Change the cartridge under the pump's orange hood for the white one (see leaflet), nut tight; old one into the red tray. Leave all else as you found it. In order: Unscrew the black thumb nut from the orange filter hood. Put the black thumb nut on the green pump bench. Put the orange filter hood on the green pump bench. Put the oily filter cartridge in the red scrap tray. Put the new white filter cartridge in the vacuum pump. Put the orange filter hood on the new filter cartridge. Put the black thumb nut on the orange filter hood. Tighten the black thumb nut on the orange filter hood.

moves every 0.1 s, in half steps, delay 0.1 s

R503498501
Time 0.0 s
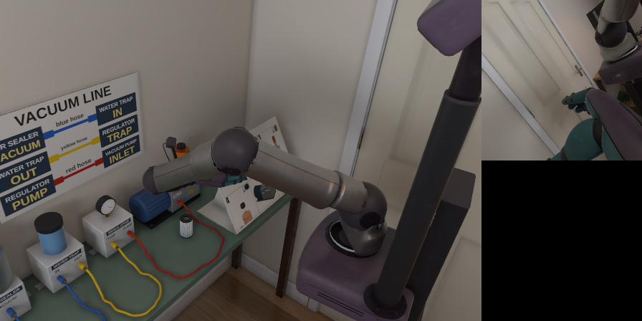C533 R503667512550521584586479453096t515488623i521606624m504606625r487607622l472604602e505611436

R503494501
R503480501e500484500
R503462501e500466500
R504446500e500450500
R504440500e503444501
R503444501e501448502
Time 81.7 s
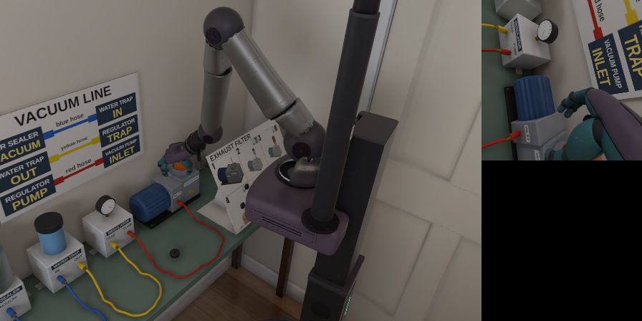C533 R459703537499593536400501493058t515511625i524584626m506584625r490540566l478539559e492569504

R512564400487478498500t500505500i500498500r500499500
R512564400488476500500t500501500i500496500m500497500
R512564400488478500500t500505500i500498500m500497500r500500499
R510564401488478500500t500501500i500496500m500497500r500501500
R510564401488478500500t500505499m500497499e450568475
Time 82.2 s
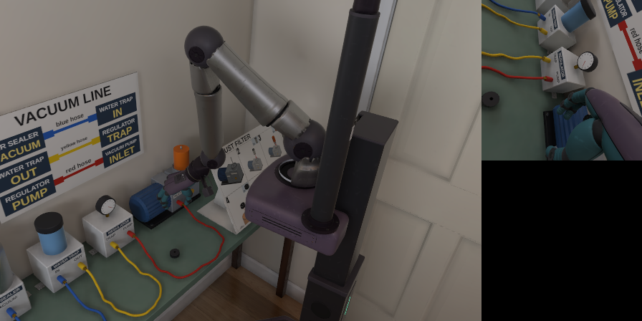C533 R461719514495596527403502476049t515516625i524580626m506579625r490540566l478539559e480582501

R511564403488478500500t500501500i500497500m500497500r500500501e453570473
R511568412488478500500t500506499i500497499m500497499r500500499e455576477
R510570426490482499500t500499500i500499499m500501500r500499500e460578485
R505562454493488499500i500499500m500500501e468570492
R503550480m500500501r500500501
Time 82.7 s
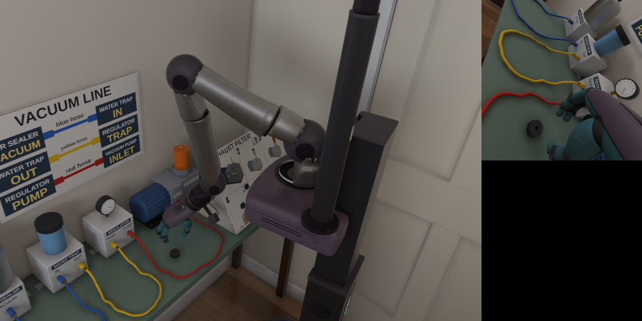C533 R462734494492598518408500460042t515519624i523576625m506577625r490540566l478539559e470599496

R503528496
R503512501
hold
hold
hold
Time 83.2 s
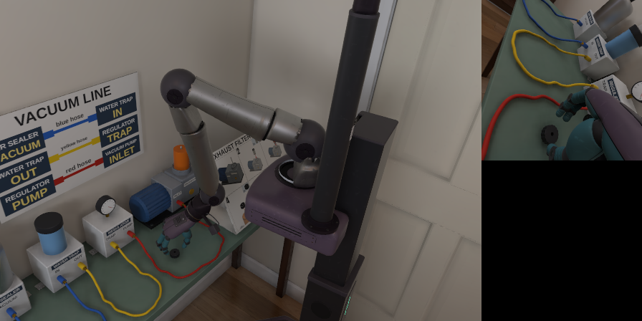C533 R462740492492598517409499459044t515517624i523576625m506576626r490540566l478539559e469604496

R500514504t500503500i500498500m500498499r500500499
R498528508t500508500i500496500m500496499r500500497l501500498
R497538511502500499500t500502500i500499500m500499500r500500499l501500500
R499536510t500505500i500497500m500497500r500500499l500500499
R501526506t500503500i500495500m500496500r500500502l500500502
R502514504m500495500
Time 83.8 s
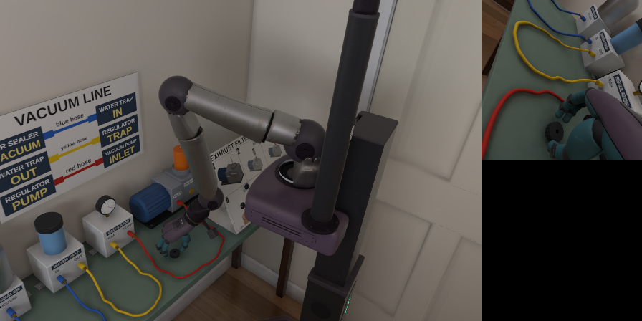C533 R461746494493598518409500459035t515522624i523573625m506573625r490540565l479539558e467611497

Rt500503500i500495500m500496500r500500501
Rt500504500i500495500m500496500
Ri500495500m500495500
Rt500499500i500499500
Rt500502500i500498500m500500499
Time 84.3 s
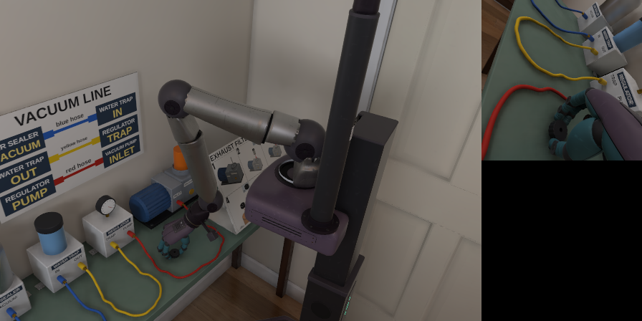C533 R461747494492598518409500459026t515525625i524567626m506567625r490540566l479539560e467611497

Rt501507498i500496499m500499499r500500499l500500499
Rt501513497i499494498m500498498r500500497l500500497
R503496501t501513497m500496499l501500497
R503478501i499493498m500495499r500500497
R502452504r500500497l501501498
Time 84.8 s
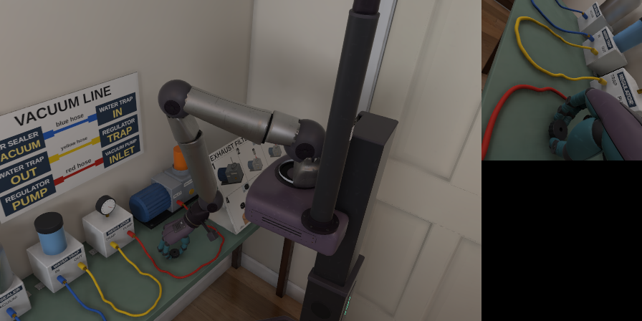C533 R461747494493598518409500459024t515527624i524567625m506567625r490540563l479540557e467610497

R501424518500504500500l500500498
R500408537500510500500r500500497l500500498
R500406562500518500500r500500497l500500498
R498410579498522501500
R497414591500524500500r500501497l500501498
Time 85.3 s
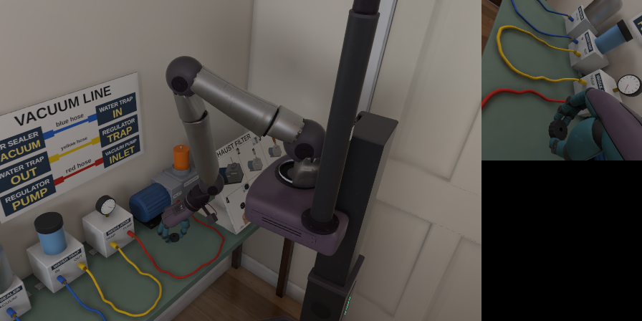C533 R461729502494598518406500466024t515527624i524566625m506566625r490540560l479540554e476590502

R498416592500524500500
R498418592500524500500
R498418592500524500500r500501499l500501498
R497420595500526500500
R496424598500526500500
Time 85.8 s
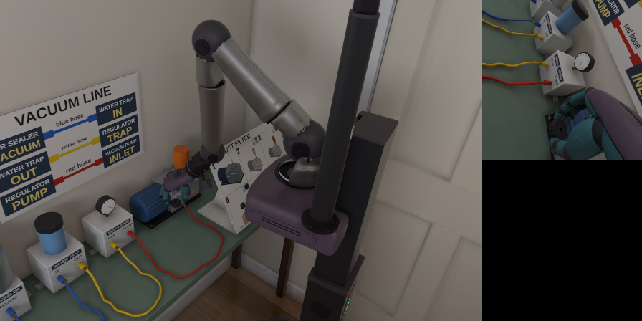C533 R460711523497598519401500485024t515527624i524566625m506566625r490541557l478541552e493571510

R497428599500526500500t502511497r499501499
R497430602500524500500
R498434604500524500500
R498436608500524500500
R496442609500524500500e560480535
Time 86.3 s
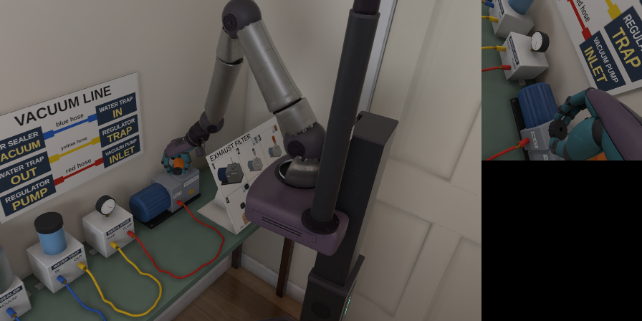C533 R458695546501598519400500504024t515527624i524566625m506566625r490542556l478542551e510561517

R496444609500524500500
R496450605500522500500
R498456597501522502500
R500478575501516502500
R499500548503510501500
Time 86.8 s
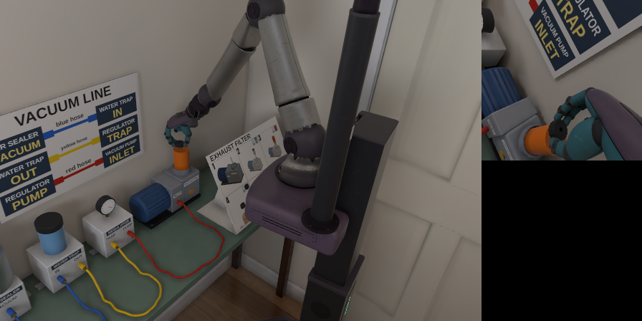C533 R457684570504598518403500522024t515527624i524566625m506566625r490542556l478542551e524560529

R499510523
hold
hold
hold
hold
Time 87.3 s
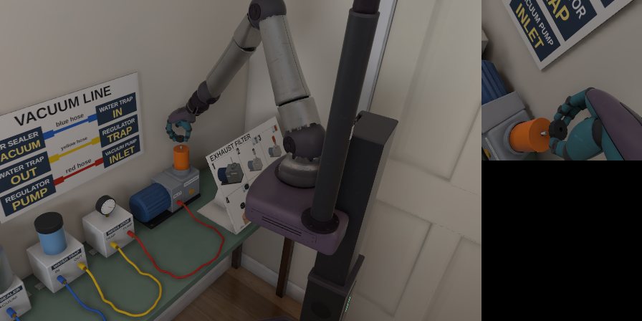C533 R457685574505598519403500525024t515527624i524566625m506566625r490542556l478542551e522561529

hold
hold
R503500496
hold
R502500495
hold
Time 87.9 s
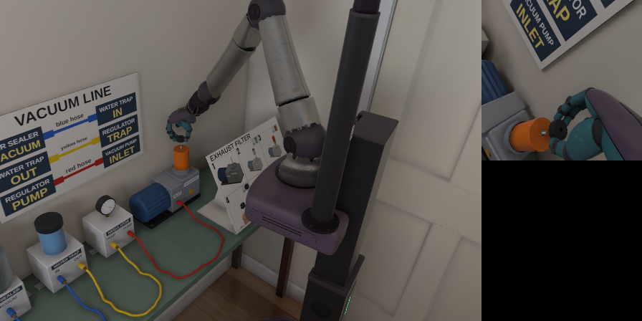C533 R457685574505598519403500525024t515527624i524566625m506566625r490542556l478542551e521561529

hold
hold
R503508501
R505518502
R505524502
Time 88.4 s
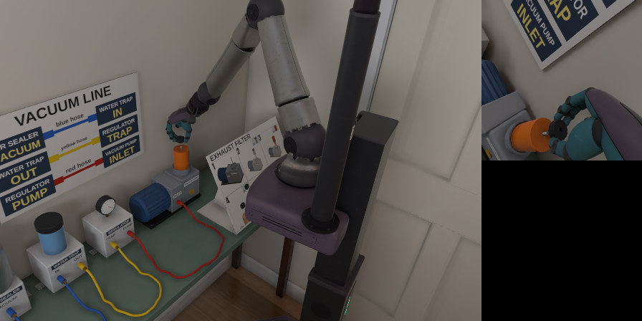C533 R457687574505598519403500525024t515527624i524566625m506566625r490542556l478542551e519562528

R503522501
R503518501
R503514501
R502512499
R504514498
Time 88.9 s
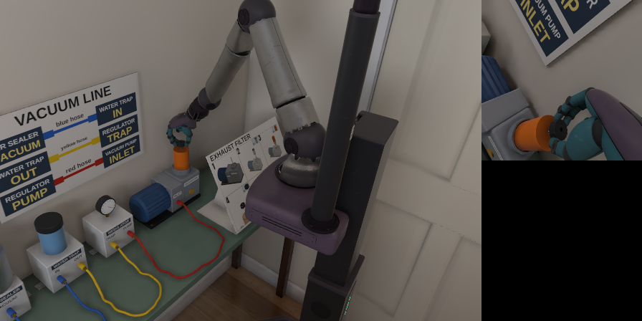C533 R458690574504598519403500525024t515527624i524566625m506566625r490542556l478542551e515564528

R504514500
R503506501
hold
hold
R503502501500518500500
R503502501500534500500
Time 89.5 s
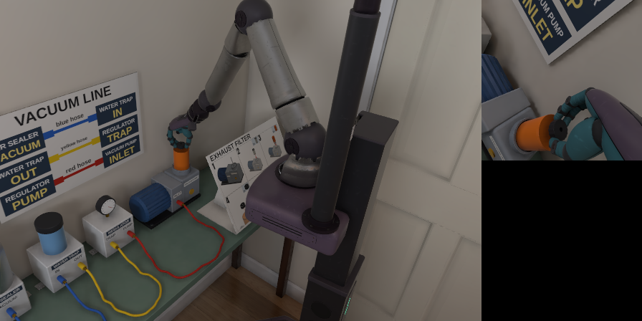C533 R458692574505598519403500526024t516527624i524566625m506565625r490542556l478542551e512565527

R501502502500544500500
R501502502500542500500t502508499i499495499m500498499r500501500
R501502502500530500500t501503500i500498500m500499500
Rt500499500i500502500m500501500r500499500
Rt501498500i500504500m500504500r500499500
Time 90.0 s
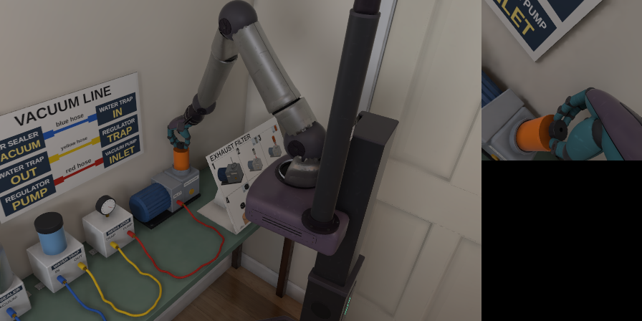C533 R457692574509598516414500551025t515525624i524566625m506565625r490543556l478542551e502565515

R504500500t501496500i500506500m500506500
Rt501495500i500506500m500507500r500500503l500498504
Rt500496500r500499504l500499503
Rt500498500r500499508l501498506
R502496499501502502500t500498500i500503500m500503501
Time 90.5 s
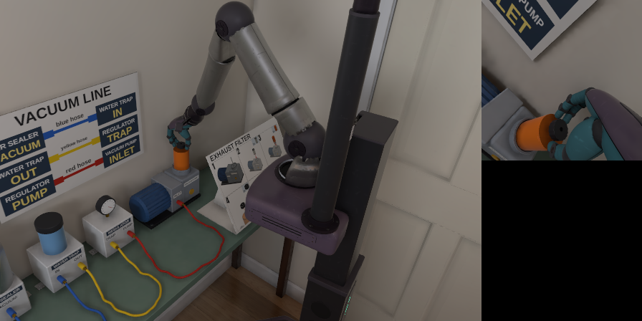C533 R458692574510598517415500552038t515520624i524573625m506573625r490541559l478540554e501565515

R504484500500502509500l500500503
R505470502502504520500t500497500i500503500m500503500r500500502l500500502
R513464507503506526500t500498500m500502500r500500502l500500502
R517470511503506530500
R520480516503506535500
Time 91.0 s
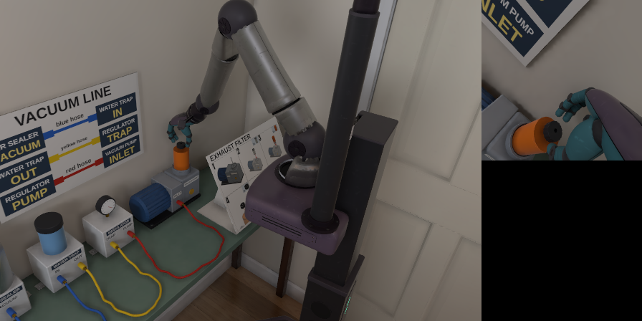C533 R458687575499598518417489554044t515518624i524576625m506576625r490540566l478539559e504563514

R523488522502506538500
R523492522503506535500
R522494520502506529500e498516530
R516496512501504518500
hold
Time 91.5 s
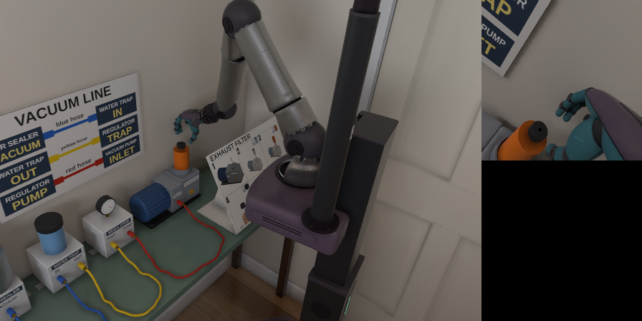C533 R462685579475595520425468558044t515517624i524576625m506576625r490540566l478539559e505565520

hold
hold
hold
Rt515505501i500511500m500505501r500500501
Rt541527493i501533495m500520503r500498514l500499506
Rt552549477i502555482m499547497r497523546l497508530
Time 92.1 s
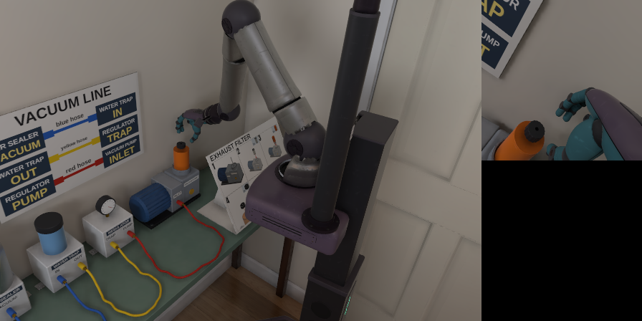C533 R462685580473594520426466558046t523519625i524582626m506579626r490540567l478539559e505565521

Rt538565461i502550477m498560485r492574549l487541544
Rt503566453i501532480m498550480r493605515l481574527
Rt488544468r495584487l482574499
Rt484522483i500511491m499523485r500530486l493542487
Rt493502501i497498502m499514490r501504497l499515488
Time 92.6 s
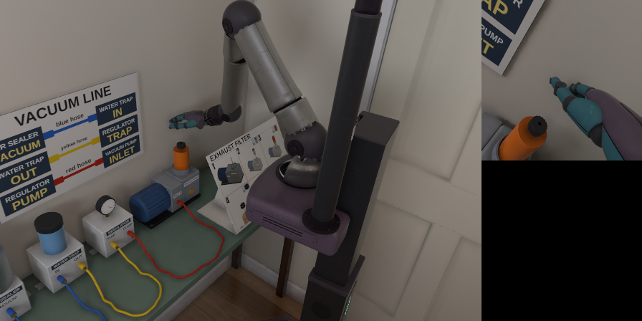C533 R464686578474595519426468558015t561601575i526633607m506629622r483633609l460612595e505566521

Rt497486510i494470518m498476504r501485507l501497502
Rt492471515i490438521m499430488r504436506l506462513
Rt480459510i494424513m500418459r506412473l515427496
Rt468454497i498443502m502442451r506428451l516429469
Rt474466494i501471496m502480465r503468455l507458460
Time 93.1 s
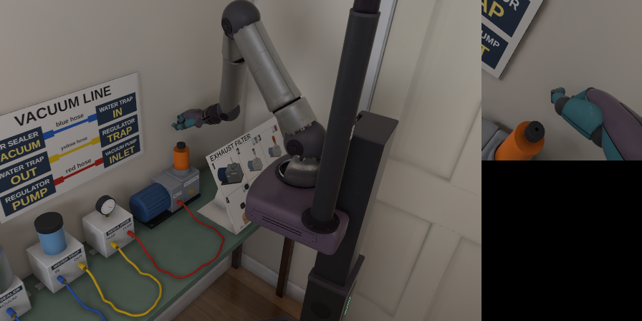C533 R462685580473594520426466558000t543571588i517567628m505551599r488554604l473563599e505565521

Rt484481494m501497489r501495479
Rt495496498i500495499m501499495r500499493
R502502499t497498498i500497499r500500495l501500495
R502516499501500502500
R502532499503498501500
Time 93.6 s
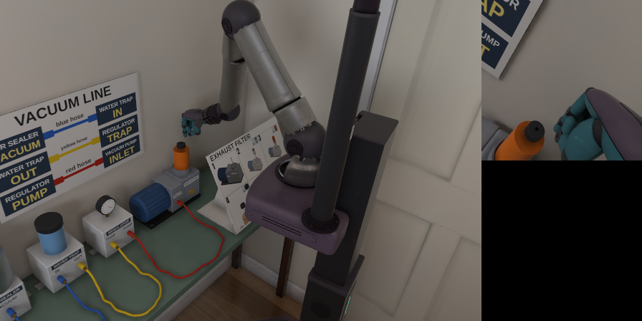C533 R462685580473594520426466558000t522545581i517548625m507543575r490540567l477538562e505566521

R500540496i500501501
R501536493
R513522477
R523508462
R514500454i499501500
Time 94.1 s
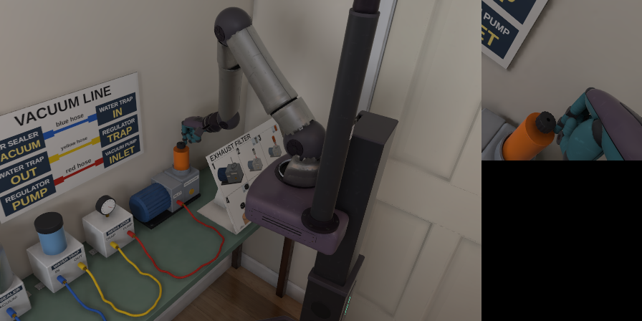C533 R463692577473594521425465557000t521544580i517549625m507543574r490540566l477538560e500571523

R489498456i499501500
R470500466i500499500
R458500477i499503501
R457500496i499503501
R459498513
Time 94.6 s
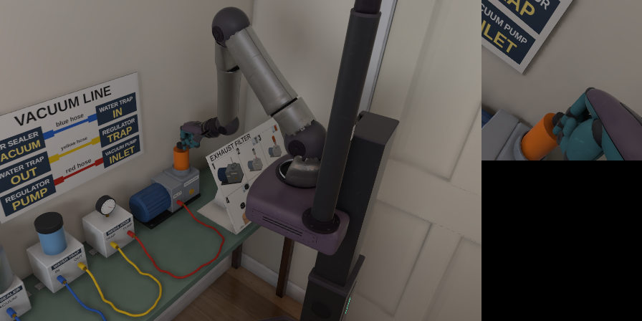C533 R460692570473594521425466557000t521544580i518543623m507543574r490540566l477538560e498570519

R470496532i499507502
R486496544
R507498546i498508503
R527498542i498508502
R544498526
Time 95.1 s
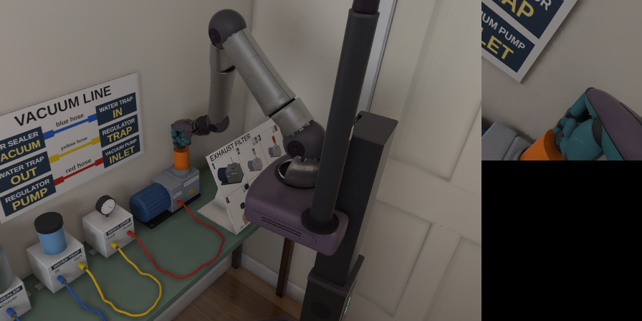C533 R454692576472594521425465557000t521544580i517549625m507543574r490540566l477538560e498572522

R550498509
R552500487i500499500
R544500469i500497499
R520500457
R492500456i500497499
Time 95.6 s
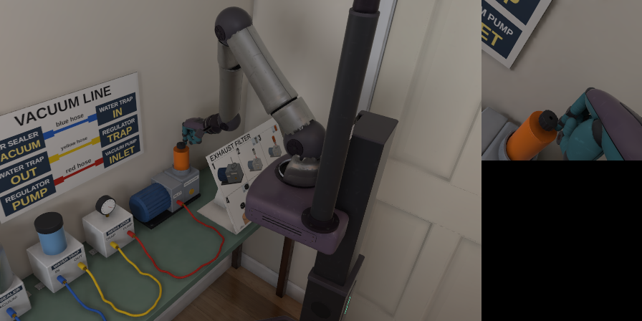C533 R464692575473594521426465557000t521544580i516552626m507543574r490540566l477538560e501570523

R470500466i500498500
R456500474i500499500
R454500495i500499500e480506481
R459498513i499503501
R472498531i499505502
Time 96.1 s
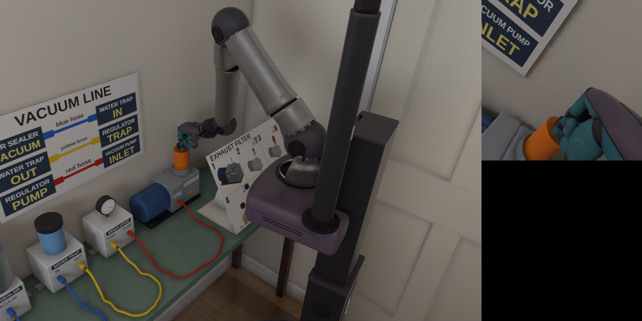C533 R457692569473594521425466557000t521544580i518541622m507543574r490540566l478538560e497571518

R486498542
R507498546i498508503
R527498542i498508503
R545500528i499505501
R550498509
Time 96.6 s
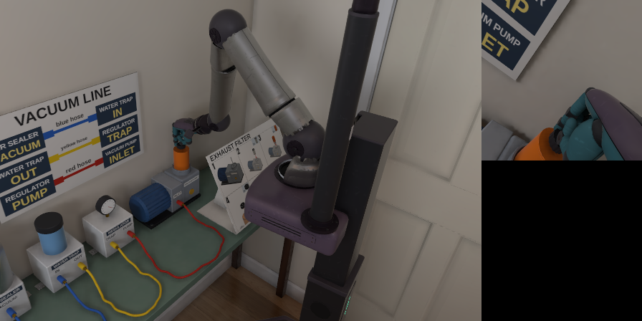C533 R456692577472594521425465557000t521544580i517552626m507543574r490540566l478538560e499572523

R551498488i500499500
R544500469i500497499
R521500459
R492500456i501494498
R469500464
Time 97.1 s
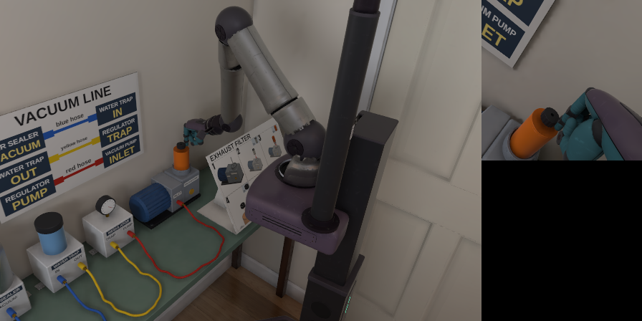C533 R465692574473594521426465557000t521544580i517551625m507543574r490540566l478538560e500570522

R456500474i500498500
R457500496i499503501
R460498515
R472498531
R485498543i498510504
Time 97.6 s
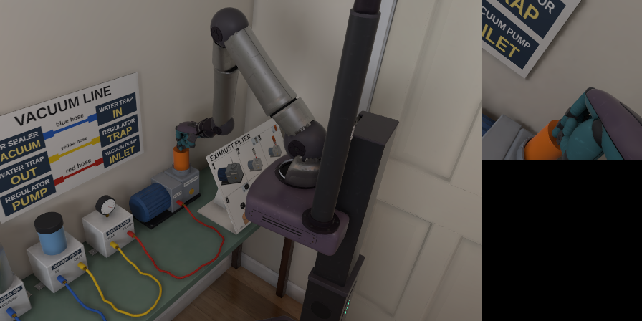C533 R456692570473594521425466557000t521544580i519540621m507543574r490540566l478538560e498571519

R506498545i498511504
R527498542
R544500526i499507502
R549498510i500499499
R548498487i501496499
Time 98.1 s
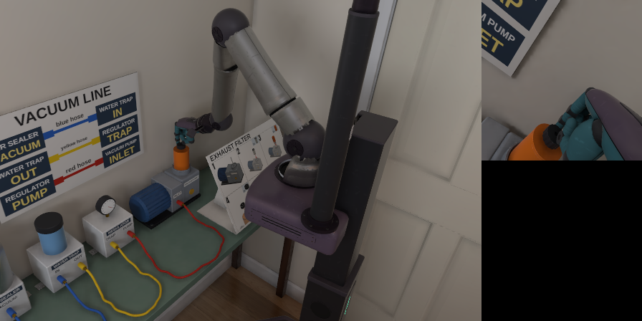C533 R458692578473594521425465557000t521544580i516554626m507543574r490540566l478538560e500571524

R542498472i501493498
R517500461i501492498
R492500456i501491497
R472500465i500497499
R461498478
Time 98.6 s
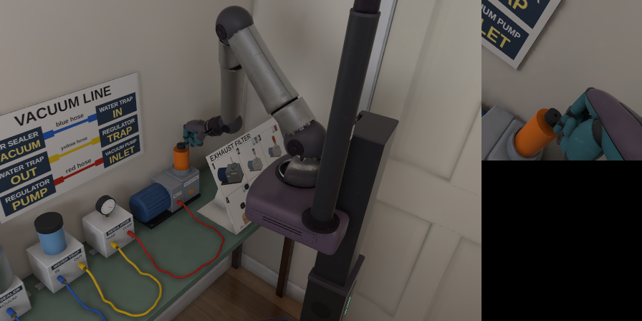C533 R463692571472594521425465557000t521544580i518545623m507543574r490540566l478538560e500570521

R461498499i499503502
R462498514
R471498530
R485498543i499506502
R507498546i499505502e503508519
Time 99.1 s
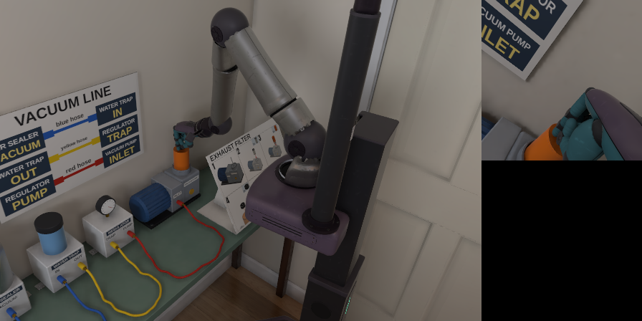C533 R454692571473594521425466557000t521544580i518543623m507543574r490540566l478538560e498571521

R527498542
R545498528i499505501
R551498511
R552498487i500499500
R548500471i500497499
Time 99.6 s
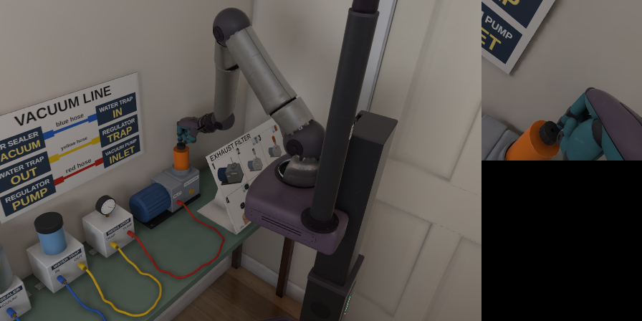C533 R460692578472594521425465557000t521544580i516553626m507543574r490540566l478538560e501571524

R531500474
R515500485i500498499
Ri500498499
Ri500497499
Ri501496499
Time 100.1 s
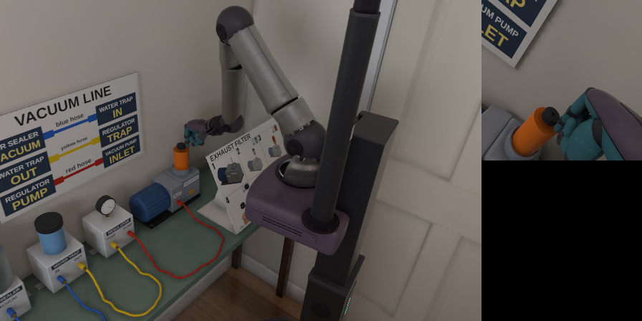C533 R465692574472594521425465557000t521544580i517549625m507543574r490540566l478538560e502570524

hold
Ri500499500
R503498501i500501501
hold
Ri500501500
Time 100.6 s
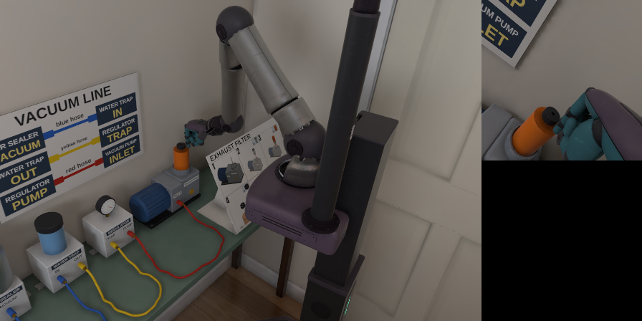C533 R465692574473594521425465557000t521544580i518547624m507543574r490540566l478538560e502570524

hold
hold
R491498484i499502501
R479498470
R468498467
R462500477
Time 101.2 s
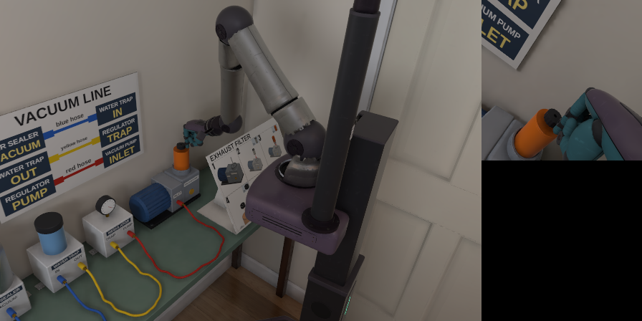C533 R463692572473594521426466557000t521544580i518545623m507543574r490540566l478538560e500570521

R460500497
R460498515i499507502
R470498532
R485498543i498512505
R507498546i498513505
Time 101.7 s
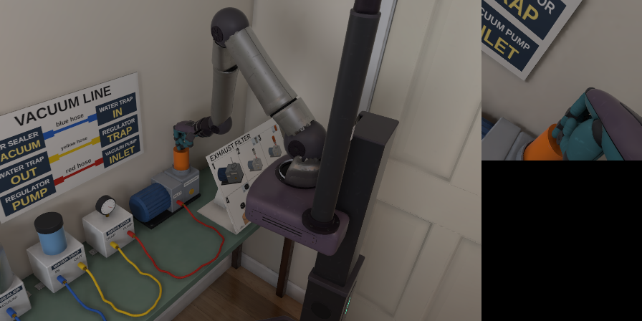C533 R454692572472594520425466557000t521544580i519541621m507543574r490540566l478538560e498571521

R528498544
R541500525i499503501
R545498507i500498499
R547498486i500496499
R541498471i501495499
